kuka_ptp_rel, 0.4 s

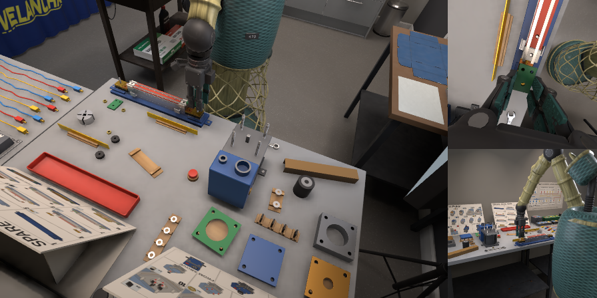R joints 158 -10 -13 129 25 -34 95, 554 -277 89, 0 0 -100, -82 57 0, 31. Torso joints 550. Base. Camera 1212 -364 668, -60 18 -78, 19 98 8

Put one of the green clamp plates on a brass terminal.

PTP_REL {A1 -0.39, A2 0.03, A3 0.27, A4 0.09, A5 0.25, A6 0.54, A7 0.01}
GRIP(0.2)
